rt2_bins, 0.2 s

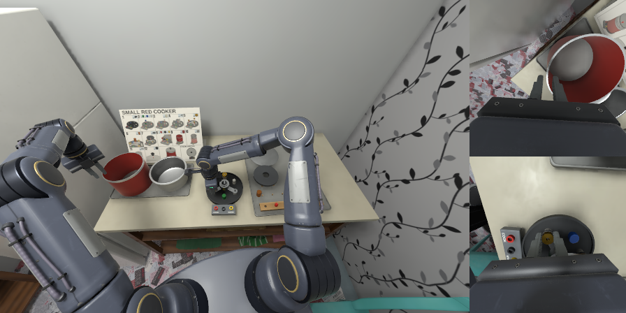R 452 -15 853, 0 1 -100, 100 -7 0, 22. L 578 439 965, -1 0 -100, 55 -83 0, 18. Base. Head -14 47. Camera 51 -18 1505, 66 -17 -74, -25 -97 0

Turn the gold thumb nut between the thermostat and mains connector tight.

0 128 128 128 128 128 74 214 128 128 128 128 128 128 212 128 128 128 128 128
